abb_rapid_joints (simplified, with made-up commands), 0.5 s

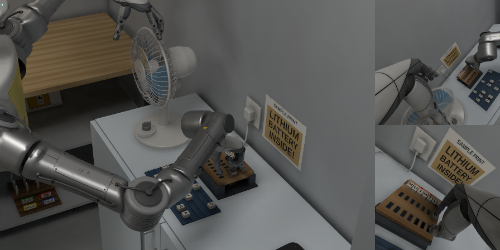R joints 61 35 -51 85 -134 68 -142, 703 -43 883, 1 1 -100, 95 30 1, 15, tips 15 29 134, 16 74 135, 7 47 80, -11 43 71. L joints 102 69 -52 119 -90 101 -107, 463 144 1248, 0 0 -100, -100 0 0, 104, tips 9 10 133, 25 -112 135, 6 -113 135, -11 -113 131. Torso joints 700. Base. Camera 355 -1420 1990, 13 82 -56, 99 -16 1
T_ROB_R: MoveAbsJ [60.6,35.3,-50.6,84.5,-134.5,68.4,-142.3], v10, fine, tool0;
T_ROB_R: g_MoveTo 15.4;
T_ROB_R: Set_thumb [15.0,28.9,134.0];
T_ROB_R: Set_index [15.6,74.0,135.5];
T_ROB_R: Set_middle [7.2,47.0,79.8];
T_ROB_R: Set_ring [-10.6,43.4,71.0];
T_ROB_L: MoveAbsJ [102.5,68.5,-51.8,118.8,-89.5,100.6,-106.6], v10, fine, tool0;
T_ROB_L: g_MoveTo 103.7;
T_ROB_L: Set_thumb [8.8,9.9,133.1];
T_ROB_L: Set_index [24.9,-112.5,134.8];
T_ROB_L: Set_middle [6.5,-112.6,135.3];
T_ROB_L: Set_ring [-11.4,-113.3,131.3];
Set_torso [699.8];
Set_base [0.0,0.0,0.0];

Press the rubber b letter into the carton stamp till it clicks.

T_ROB_R: MoveAbsJ [60.2,34.7,-51.2,83.5,-134.6,68.0,-142.7], v20, fine, tool0;
T_ROB_R: g_MoveTo 13.9;
T_ROB_R: Set_thumb [14.4,29.2,134.0];
T_ROB_R: Set_index [16.8,70.5,134.9];
T_ROB_R: Set_middle [7.1,47.1,79.4];
T_ROB_R: Set_ring [-10.6,43.9,70.2];
T_ROB_L: MoveAbsJ [102.4,68.4,-51.8,118.4,-89.6,100.6,-107.0], v10, fine, tool0;
Set_torso [698.7];
